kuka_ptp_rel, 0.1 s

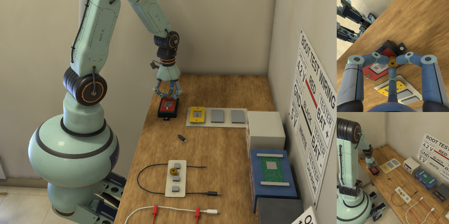R joints -39 6 134 -13 32 32, 241 208 37, 1 1 -100, 95 30 1, 19, tips 0 -18 132, 15 8 132, -15 8 132. Torso joints 165. Camera 324 -1143 811, -6 85 -53, 100 4 -4

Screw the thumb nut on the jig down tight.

PTP_REL {A1 0.07, A2 0.07, A3 -0.14, A4 0.34, A5 0.15, A6 12.13}
GRIP(4.0)
